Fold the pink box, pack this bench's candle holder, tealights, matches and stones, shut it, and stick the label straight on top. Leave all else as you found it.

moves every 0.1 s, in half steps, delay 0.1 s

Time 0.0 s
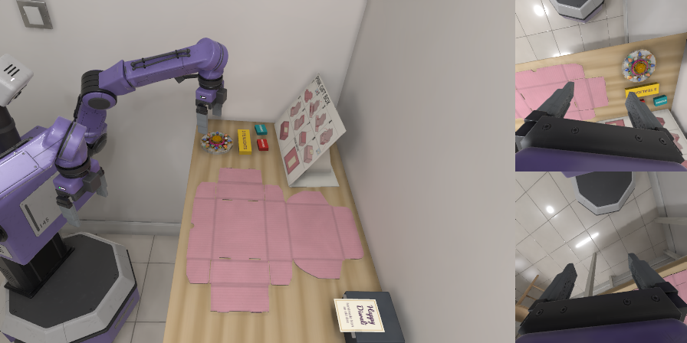C543 R409677394500600500532500595094e352646337 L476663473500600500532500595094e398640471

hold
R500498500 L500496500
R500490500e500490500 L500490500e500490500
R500478500e500478500 L500478500e500478500
R500466500e500466500 L500466500e499464499
R500456500e500456500 L500456500e500456500
R500446500e499450501 L500446500e503450503
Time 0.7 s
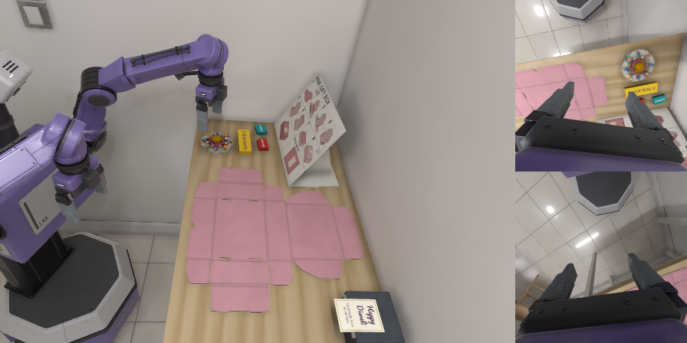C543 R409673394500600500532500595094e352641337 L476659473500600500532500595094e398635471

R500436500e497444506 L500436500e504448507
R500440500e498444504 L500440500e503448506
R499442501e497446503 L499442501e501448504
R499452501e500450500 L500452500e499450499
R500450500e500450500 L500450500e500450500
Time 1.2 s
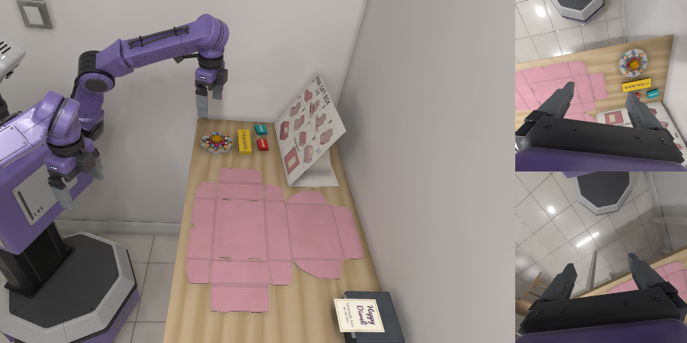C543 R409660394500600500532500595094e352629338 L476646473500600500532500595094e399623472

R500450500e500450500 L500450500e500450500
R500450500e501450499 L500450500e500450500
R500450500e500450500 L500450500e500450500
R500452500e501452499 L500452500e499450499
R500450500e500450500 L500450500e500450500
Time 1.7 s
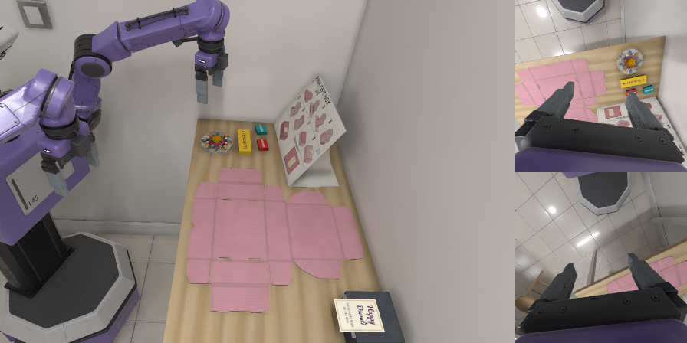C543 R409649394500600500532500595094e352618338 L476634473500600500532500595094e399612472

R500452500e500450500 L500452500e499450499
R500450500e499450499 L500450500e500450500
R500450500e500450500 L500450500e500450500
R500450500e500450500 L500448500e500450500
R500450500e500450500 L500450500e499450499
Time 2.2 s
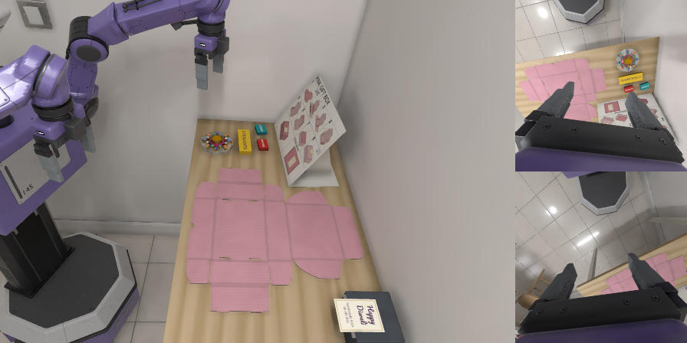C543 R409637394500600500532500595094e352606338 L476623473500600500532500595094e399601472

R499450501e500450500 L500450500e499450499
R499450501e500450500 L500450500e499450499
R500450500e499450499 L500450500e499450499
R500450500e500450500 L500448500e500448500
R499452499e500450497 L500452500e499448499
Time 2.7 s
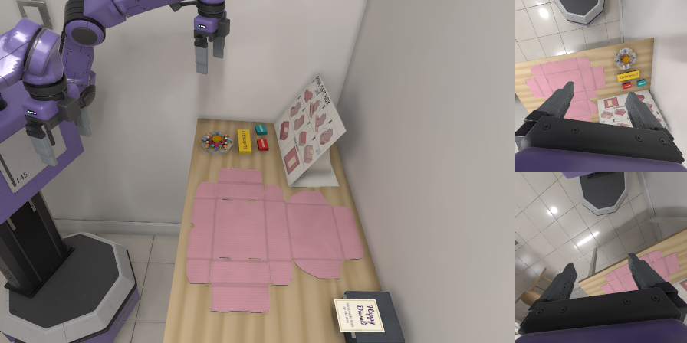C543 R409626394500600500532500595094e352595338 L476612473500600500532500595094e399589472

R499458499e503454494 L500458500e495448494
R500468500e503464494 L499470501e495458491
R500482500e503478497 L499482499e496474493
hold
hold
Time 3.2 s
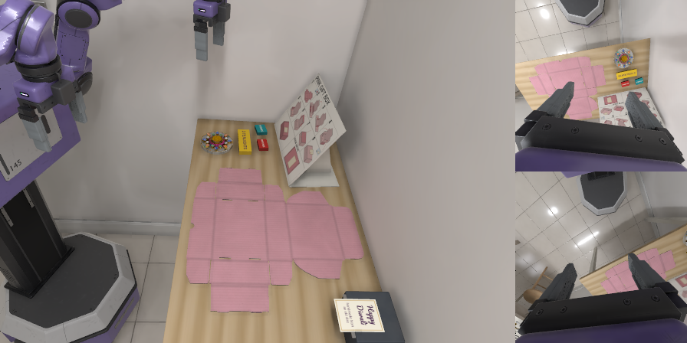C543 R409619394500600500532500595094e352588336 L476605473500600500532500595094e398582471

hold
R500498500
L499498501
hold
B504500502
B515500509
B531501519
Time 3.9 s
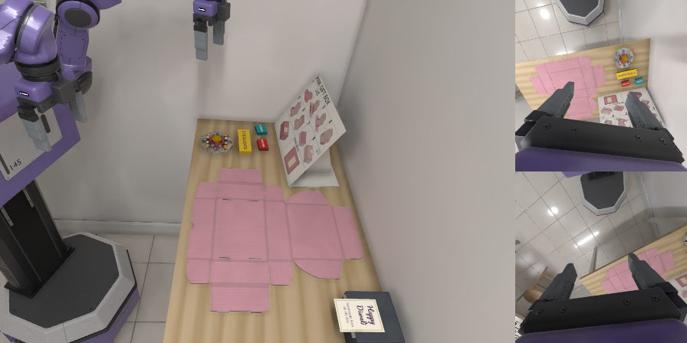C543 R409619394500600500531500595094e355588336 L476604474500600500531500595094e400582471

B545501528
R516504499 B554502533
L510506502 B558502535
B556502534
B547501527
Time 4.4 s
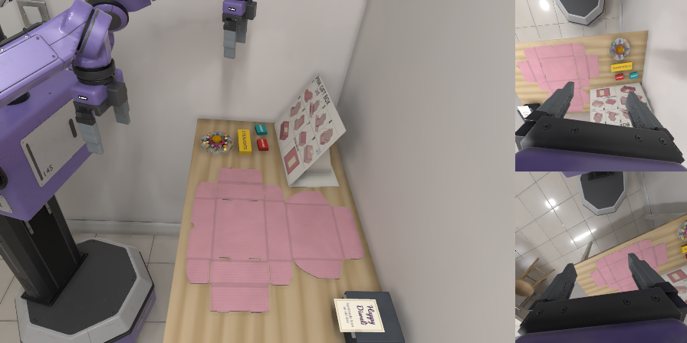C543 R439619395500600500521500598094e393588332 L496605482500600500521500598094e421582471

L494496500 B534501520
B517500511
hold
R489496500
L492494500
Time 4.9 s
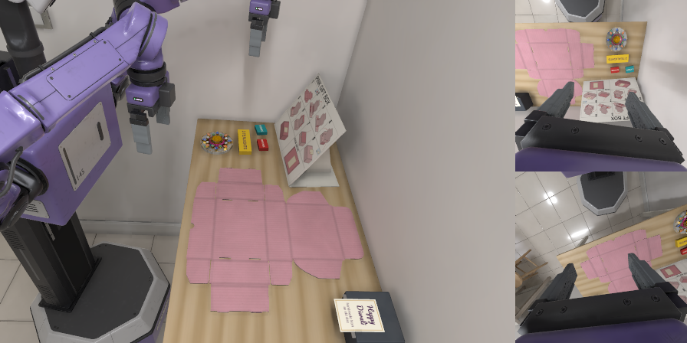C543 R453619397500600500516500599094e405588332 L505605487500600500516500599094e429582472

hold
hold
hold
hold
hold
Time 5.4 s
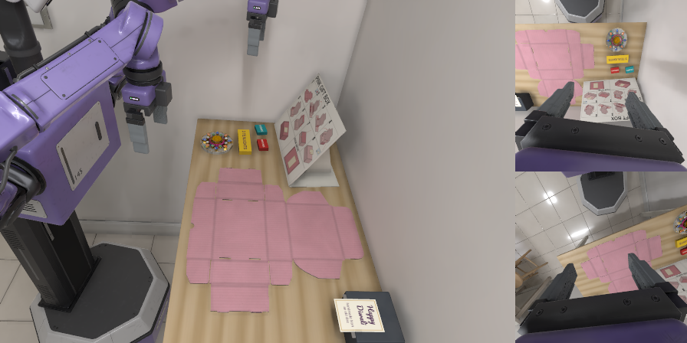C543 R452619397500600500516500599094e405588332 L505605487500600500516500599094e429582472

hold
hold
hold
L503504500
L507520499500496503500
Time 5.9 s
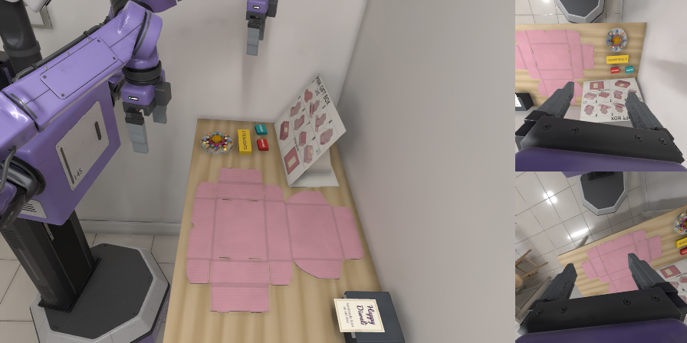C543 R452619397500600500516500599094e405588332 L505605487500600500516500599094e429582472

L520550498498490507500e516506512
L534588493498484513500e529510522
L546624491499480517500e540514531
L550652484501478518500e548522535
L551672475502478517500e555528539
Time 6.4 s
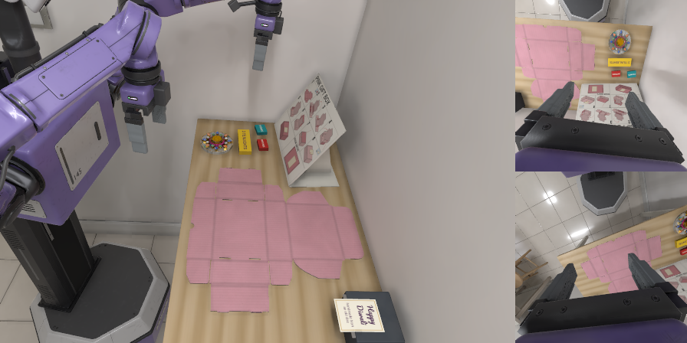C543 R452619397500600500516500599094e405588332 L511621486492600499506502600094e435584476

L545686464502480511500e556534543
L539688451503484506500e553538546
L534682439501490499500e550540549
L528662428498496491500e548540549
L526638419495500486500e541540547
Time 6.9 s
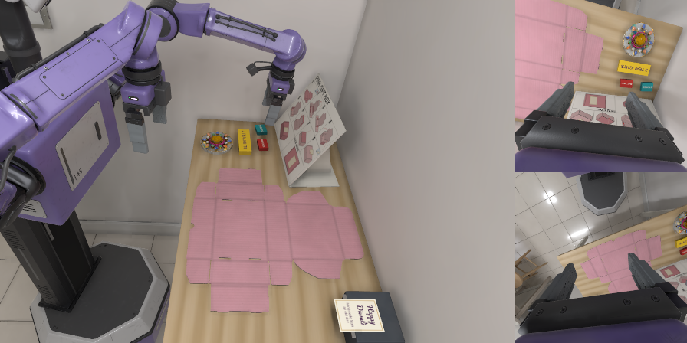C543 R452619397500600500516500599094e405588332 L521662476485599499493500600094e448593487

L522610415491502481500e534538542
L519582417487504480500e527532538
L516556428485504481500e519526532
L513534447488502484500e513518526
L508518468
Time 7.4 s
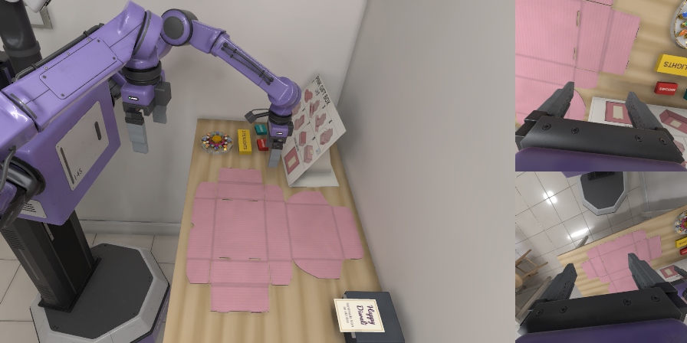C543 R452619397500600500516500599094e405588332 L525683459497600492496508600094e454600494

L503508486496500496500
hold
L499500499
hold
hold
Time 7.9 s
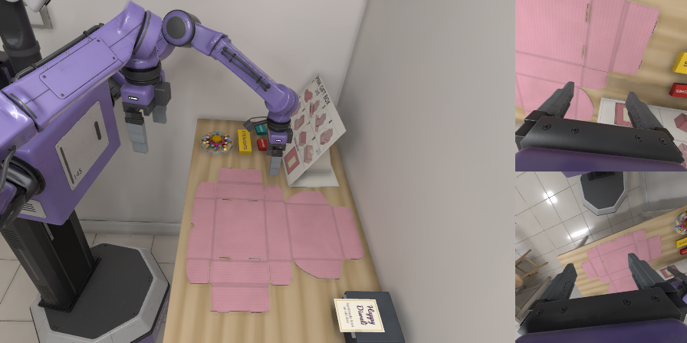C543 R452619397500600500516500599094e405588332 L526685456500599489496511599094e454601495

R533532489504498499460 L500506500500500500460
R568562476509494498460 L500516500500500500460
R593588466513492496460e557568458 L500522500500500500460
R602590463513492496480e557574461 L503526500500500500477
R601590464513492496500 L501524499
R599588466510494496500 L499522501
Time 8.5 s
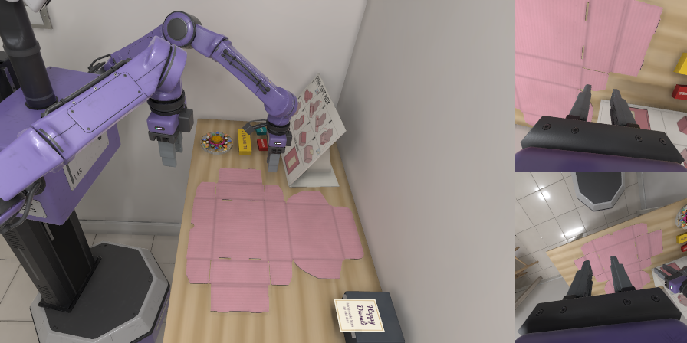C543 R468634392501600507512493599035e416601325 L526689456500599489496511599035e455602495

R598588464510492496500 L499522501
R599590463507492496500e546566491 L500522500
R599590463506492497500e548566499 L500522500
R601590464503494497500e549562509 L500520500
R601588464501494499500e550558519 L499520501
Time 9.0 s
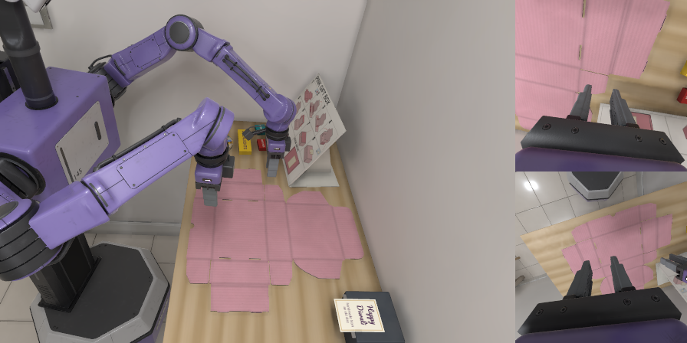C543 R490653384502599513506486599035e426615324 L526693456500599489496511599035e457604494

R599588466501492499500e551560526 L499518501
R599588466499492499500 L500516500
R599590466497492500500 L501516499
R598590464494492500500 L501514499
R596594466494492500500 L500516500
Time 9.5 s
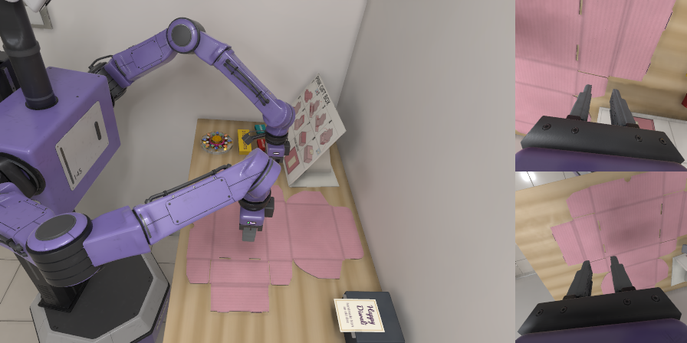C543 R512673376500599513500487599035e438627334 L526697456500599489496511599035e458606494

R590598468 L499516501
R579604473496496498500 L499516501
R552606482e529566563 L500516500
R526598493e516556535 L500514500
R509566498e505536509
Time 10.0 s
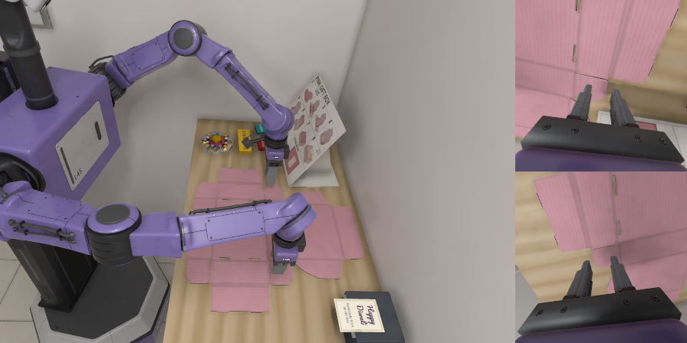C543 R528696371499599511496489599035e447641349 L526701456500599489496511599035e459607494

Re500514500
hold
hold
L500500500
R501502499 L501504499
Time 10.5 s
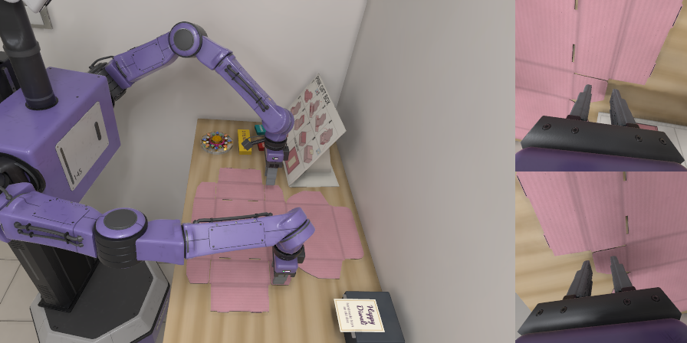C543 R529702370500599510496490599035e447643349 L526702456500599489496511599035e459608494

R509516498 L509516498501502499500
R514532498500502500500 L516530496
R513544499 L516542499
R508544500 L510544499
R503530500 L503530500
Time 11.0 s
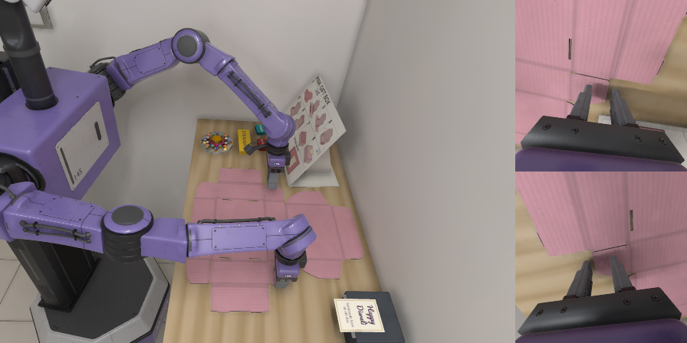C543 R531709370500599510497490599035e448647355 L528708456500599490497510599035e461612492

hold
hold
hold
R500504511 L499502487
R499502523 L501502477
R498502524 L501502475
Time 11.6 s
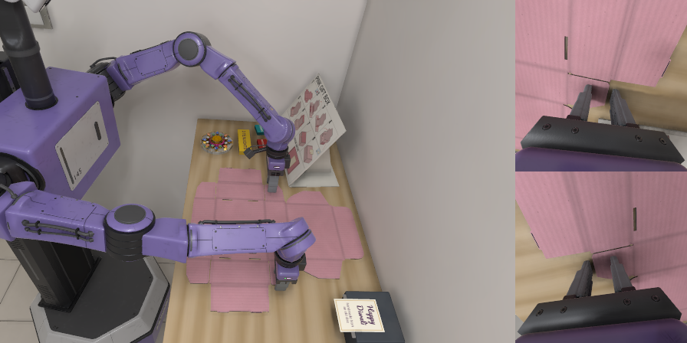C543 R531710371500600510497490599035e448647357 L528710455501600490497510599036e462613490

R499502517 L502500485
R501498513500500500500 L500496489500500500500
R501492513494498500500 L500490489506500500500
R499480517486498499500 L499480484514500501500
R498470521477500499500 L499470482523500501500
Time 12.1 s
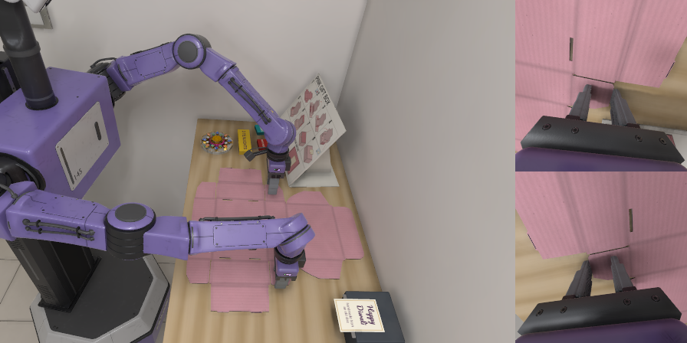C543 R531709372500600505497495600036e448646357 L529709453500600494497506600037e462613487

R499464525472500499500 L498464477528500501500
R499466528473500500500 L500464473527500500500
R499478525483498499500 L500478476518500499500
L501492483
hold
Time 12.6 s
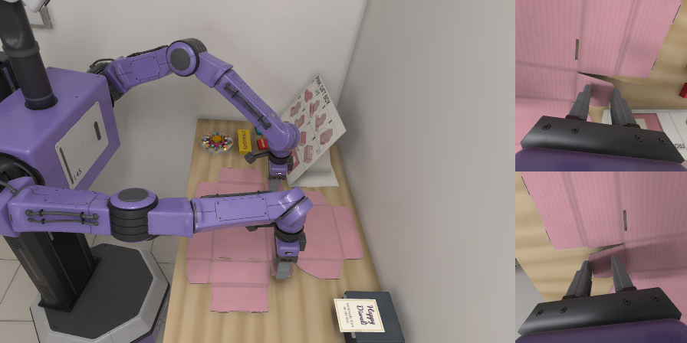C543 R531702374501599485497515599037e449642364 L528702451500599515497485599037e460612475

R501506513504500502500 L500504489
hold
hold
hold
R501512501514500501500 L500508500486500499500
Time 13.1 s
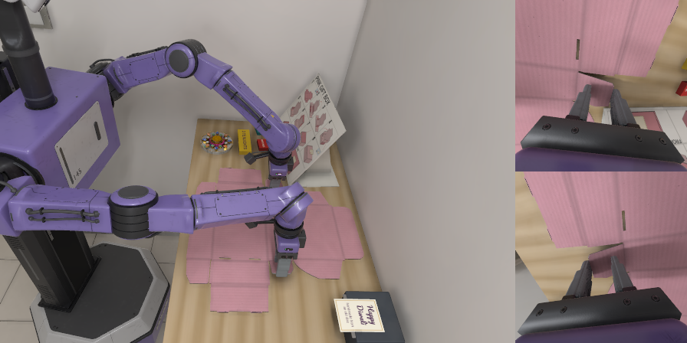C543 R531701374501599484497516599037e449642365 L528702451500599516497484599037e460612475

R500514492524500502500 L500512508476500500500
R501516483531500501500 L501514518470500500500
R501514480533500500500 L501514521467500500500e505494577
R499524484533500500500 L499522517469500499500e508504574
R497534494533500500500 L498532504469500499500
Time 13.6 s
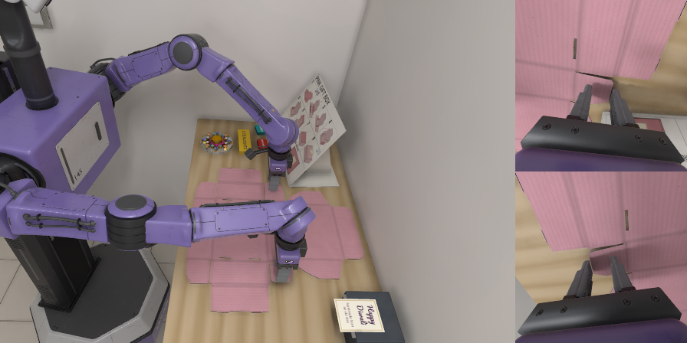C543 R531704371500600502497498600035e448644356 L528704454500600499497502600035e461611488

R500530508525500501500 L500530492476500500500
R501512516515500502500 L502512482483500499500
R501480521511500500500 L501480477486500499500
R498454524514500501500 L498452477486500499500
R499438534518500499500e499484487 L498438469483500499500
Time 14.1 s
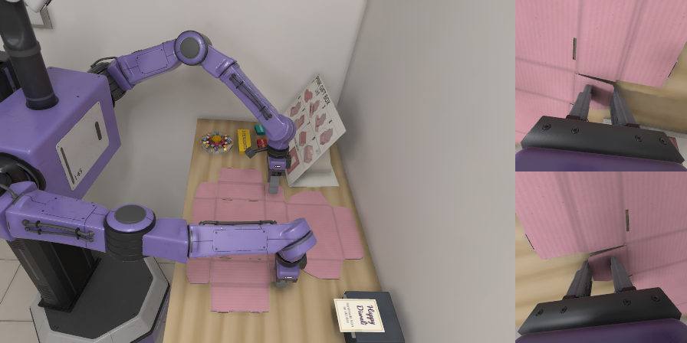C543 R531707373499599517497483599036e448645355 L529707452501599483497517598036e461612495

R498442542521500499500 L499440460480500499500
R499450550523500501500 L500452453477500499500
R499458555523500501500 L502458446476500500500
R497470562523500501500 L501470439476500500500
R497482565523500501500 L503482435477500499500
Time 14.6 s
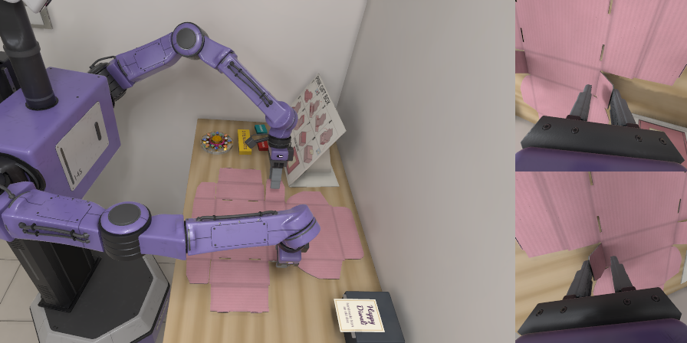C543 R531695382499595532497468595035e448643354 L529695443501595468497532595035e460610497

R499500566523500501500 L501500434477500499500
R499514564523500501500 L501514434477500499500
R499530558523500501500 L501530442477500499500
R499542552521500499500 L501542448479500501500
R498554540517500501500 L502554460483500499500
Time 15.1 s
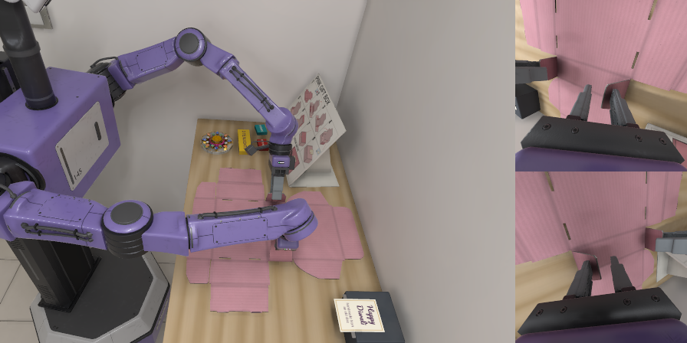C543 R530697396498588548497452588035e448647357 L529697429502588452497548588035e463617496

R499558528 L501558472
R499542517 L502542485
R500516506 L499514496
R499466493492500500500 L498466507508500500500
R496428484483500499500e498458477 L495428515517500501500
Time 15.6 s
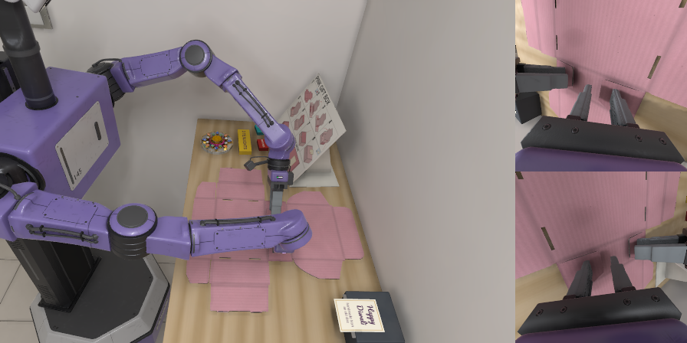C543 R530705401498585552498447585035e448650359 L529704424502585448497552585035e465621495

R477406472475500499500e490444439 L475408526525500501500
R451414464475500499500 L446416533527500500500
R423436454476500498500 L416438542530500500500e440404512
R403456445479500498500 L396456550531498498500e427400515
R388478437480498496500 L380478559531496498500
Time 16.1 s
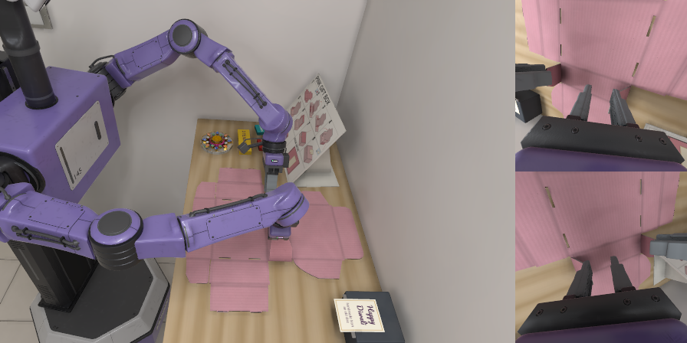C543 R521688394500593537497463593035e442638338 L519688431502593464497536593035e454601495

R378496430480498496500 L374496564531496498500
R374514426479500498500 L373514568527498500500
R379530424479500501500e415492405 L375528571523500501500
R384546427480500505500e421508420 L380544570517500504500
R390562430481500506500 L387558566514502506500
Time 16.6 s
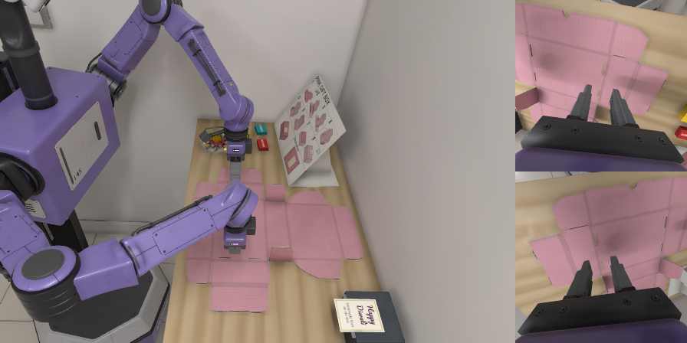C543 R495689378503598522496478598035e425634314 L492689445504599484496517599035e437584497

R412578443483500505500 L410574553511502506500
R438588459486500505500 L441588536507504505500
R467586479 L471584519
R486570491496500504500 L490570507
R497544506 L499542493501500501500
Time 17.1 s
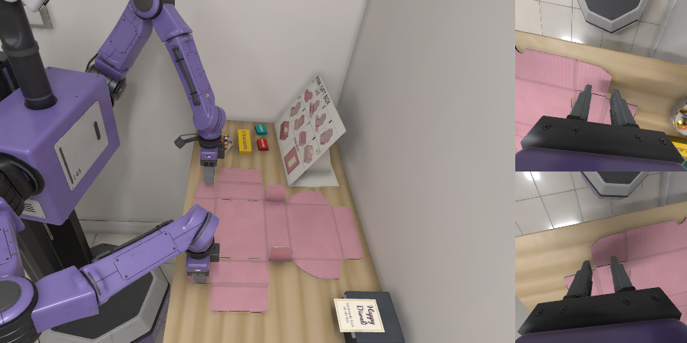C543 R480706368500599511497489599035e417639308 L477706454501599489497511599035e439586493

R498520521499500501500e514510509 L499520479
R499504523e514506509 L500504476
R499502517
R500500511500500500500 L502498487500500500500
R500494511497500500500 L500494489503500500500
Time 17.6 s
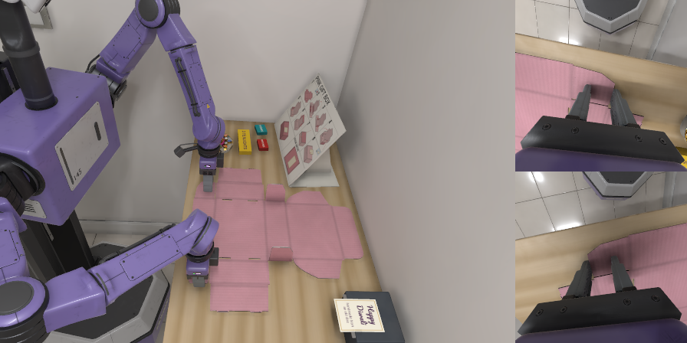C543 R479710370500600509497491600037e419639309 L477710452501600492497508600037e440587489

R499484514489500500500 L501484486511500500500
R499472517480500499500 L502472482518500499500e480488458
R499466523473500500500 L502464479525500501500
R497464527472500499500 L501464475527500500500
R499474525479500501500 L502474476520500501500
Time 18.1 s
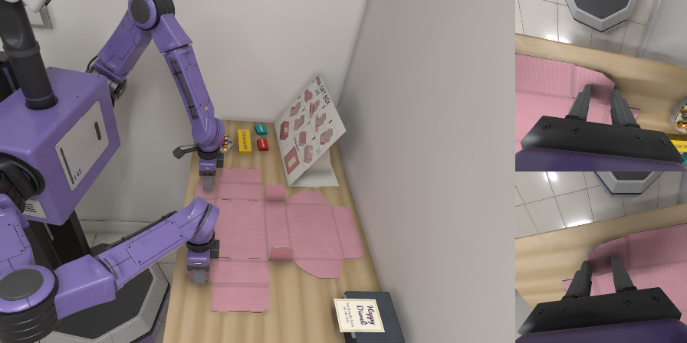C543 R480705371500600493497507600038e425633315 L477705451500600508497492600037e436585478

L502486479
R499500514
hold
R500506511506500500500
hold
hold
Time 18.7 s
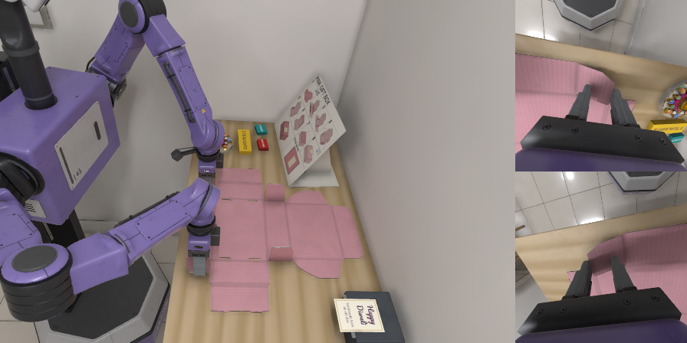C543 R479702373501599484497517599037e427630318 L477702449499599516497484599037e434584475

R498508504514500501500 L502506496487500498500
R499510496523498501500e474528469 L503510506479500498500
R501514486531500501500e461540455 L501512516472500499500
R499512479531500501500 L501510521467500500500
R501520483533500500500 L498518518467500500500
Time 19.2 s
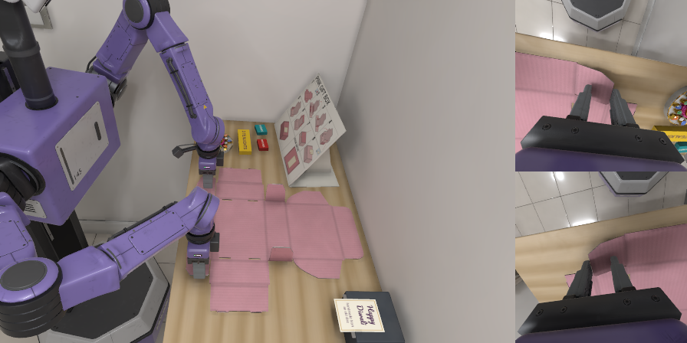C543 R480704370500600498497502600035e422635312 L477704452500600503497497600035e436584484

R500534492533500500500 L497534508466500499500
R500534506528500501500 L497534494473500497500
R499520514518500502500 L501518483483500499500
R499488520513500502500 L502488479489500500500
R499460523513500499500 L499458479486500499500
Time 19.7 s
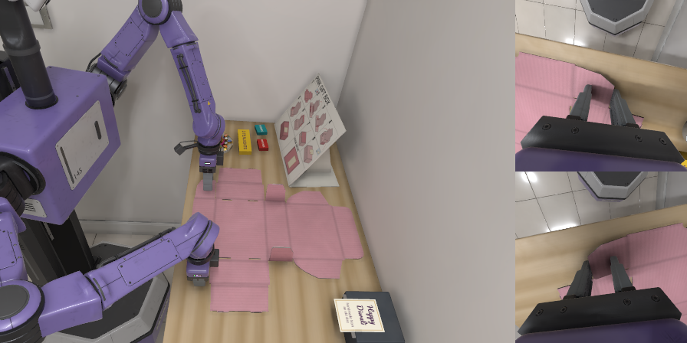C543 R480708371499599515497485599036e417640308 L477708451500599485497515599037e441587495

R497442530518500499500e490492495 L501440472482500498500
R497440538520500501500e494496497 L501438463479500501500
R498448548523500501500 L502448455479500501500
R499454552523500501500 L504454448477500499500
R498468559523500501500 L502468441477500499500
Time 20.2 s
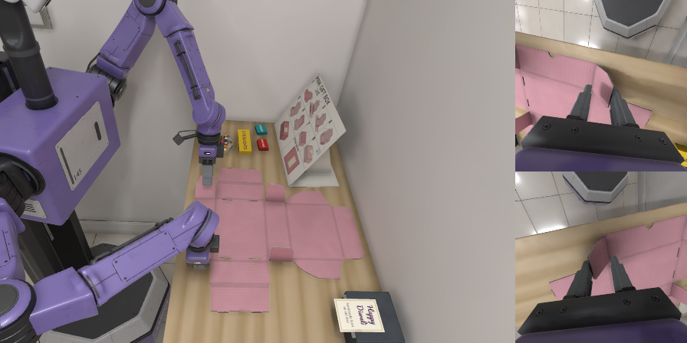C543 R479696379499596529497471596035e416638307 L477696444501596471497529596035e436586505

R497478565523500501500 L503478435476500498500
R497494568523500501500 L501494434476500500500
R499508566523500501500 L501508434476500500500
R499524561523500501500e514534506 L501526439477500499500
R498538554523500501500e511540506 L502538446477500499500e551546502
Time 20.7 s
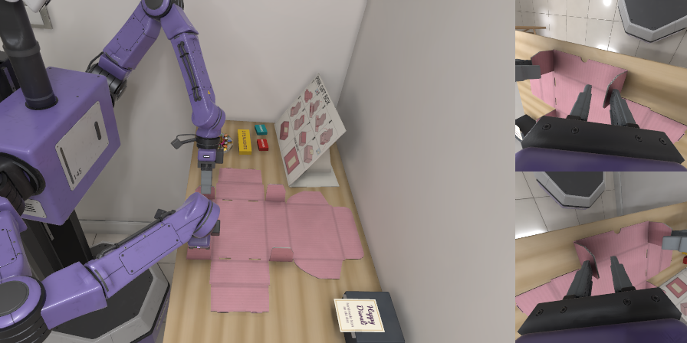C543 R479695393498589545497455589035e420640310 L477695429502589455497545589035e442590506

R498552542518500499500e508542506 L502550458483500499500e551550499
R499560531513500499500 L500558467489500500500
R499546520 L501548480494500500500
hold
R500480497494500500500 L500480503506500500500
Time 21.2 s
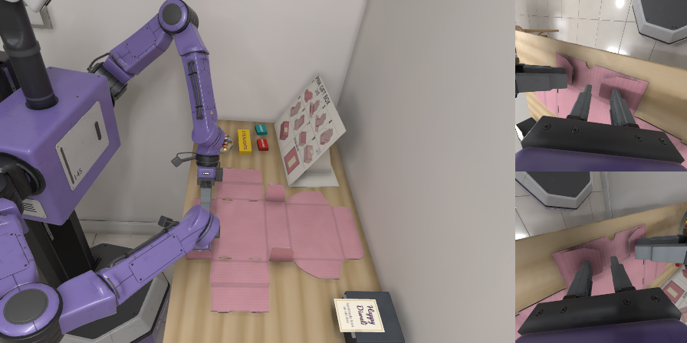C543 R478705399499585553497447585035e421647311 L478705423502585448497552585035e451599505

R502440487484500501500 L501438513514500501500
R521412475477500499500e516446515 L520412525523500501500
R544410468473500500500 L542410537527500500500
R571430456477500499500 L564424555527500500500
R594450443484498501500 L578438573525498501500
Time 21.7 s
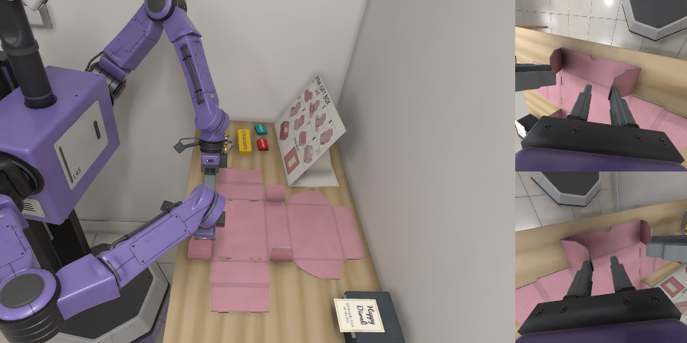C543 R485689394499592539497461592035e425637315 L483689428502592461497539592035e441588502

R593478417486496499500e523488525 L574464598521498502500
R575502398483492499500e514502515 L559490614520498501500
R554524382479492498500e503508503 L544520625520498501500
R542538374475494496500e500510497 L537538626521498499500
R533550374473500497500e497510494 L535556623523500501500
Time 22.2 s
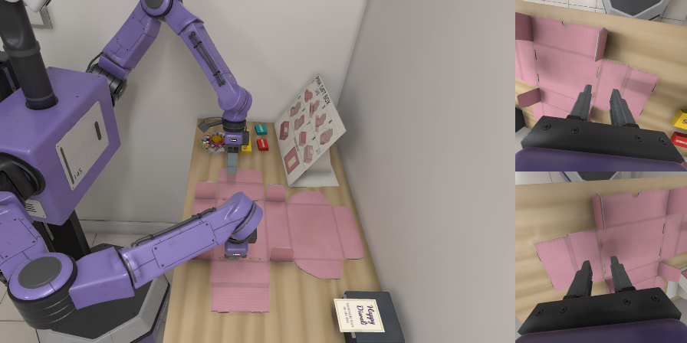C543 R501690372498596527492473596035e428636318 L496688453502597476495524597035e439589509

R529560375472506499500e496518493 L533568619523502501500
R523572398476508498500 L526580596520502501500
R514580427482508498500 L517586569516502499500
R506576459 L508580539
R502562482 L505564517506500500500
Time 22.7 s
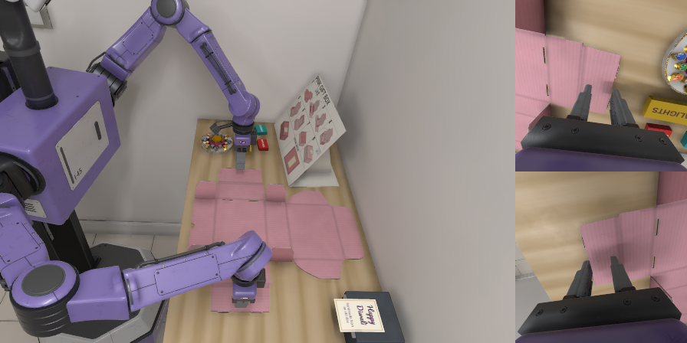C543 R506705352499599511496489599035e428641317 L501705472501599489496511599035e446595509

R500540506 L502540496
R500518524 L501518477
R497506527 L498504474
L499502482
R498500515499500501500 L501498486500500500500
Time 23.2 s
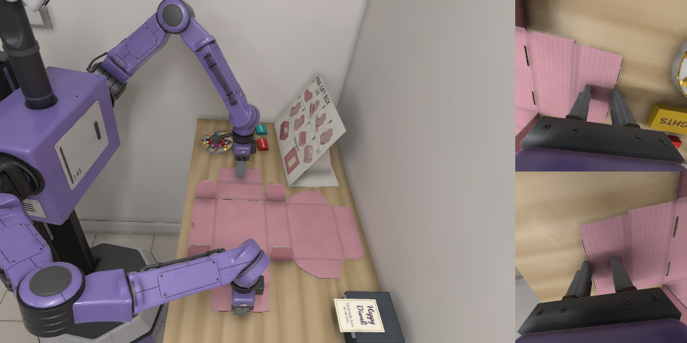C543 R506710353500600509497491600037e429642318 L502710471500600491496509600037e449597505

R498496515496500501500 L501494486503500500500e499498490
R499484520489500500500 L499484482513500499500e497488467
R500472524480500499500e516480520 L501472477521500499500e492480442
R499462528472498499500e521472529 L500462473530500500500e491476419
R499462534469498499500 L500462467531500501500
